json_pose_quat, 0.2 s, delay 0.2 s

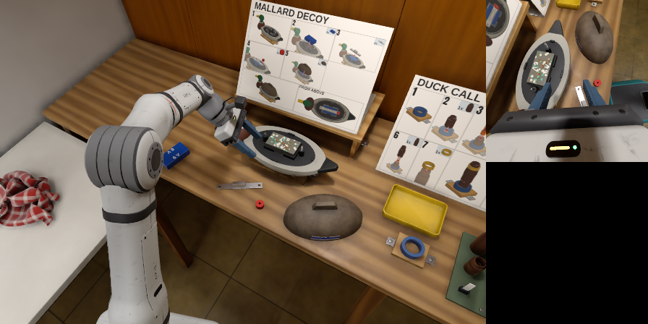R 615 -106 161, -3 -61 -79, -100 4 1, 61. Base. Camera 26 -263 900, 57 19 -80, 20 -98 -9
{"arm": {"position": [0.615, -0.106, 0.161], "rotation": [0.236, 0.656, -0.682, 0.222], "gripper": 0.061}, "base": [0.000, 0.000, 0.000]}

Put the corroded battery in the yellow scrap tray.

{"arm": {"position": [0.674, -0.170, 0.151], "rotation": [0.262, 0.558, -0.764, 0.191], "gripper": 0.072}}
